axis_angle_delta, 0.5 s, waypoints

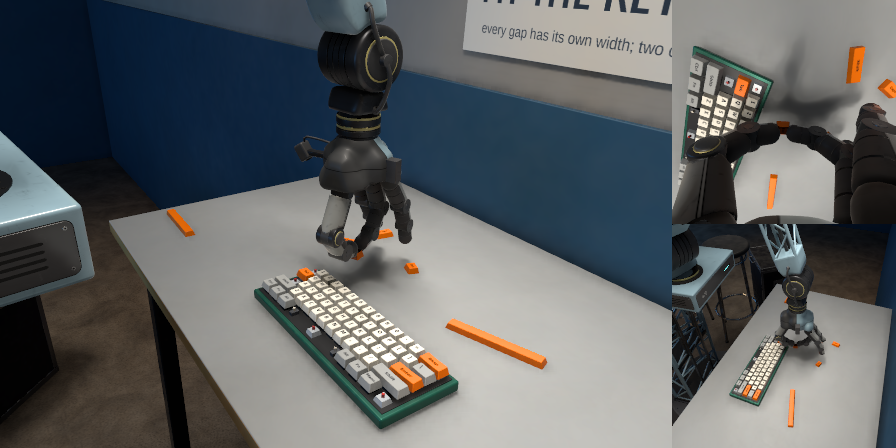R 541 -98 58, 1 0 -100, 97 25 1, 7, tips 0 -17 158, 30 106 172, 0 13 160, -30 95 176. Camera 46 -631 437, 59 69 -42, 76 -65 1

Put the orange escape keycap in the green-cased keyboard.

position: -4.7 3.0 -0.6; rotation: 0.01 0.02 -1.00 20.5; gripper: 0.0; thumb: 0.0 0.4 -0.2; index: 0.0 0.3 -0.2; middle: 0.0 -0.7 -0.3; ring: 0.0 0.0 0.0
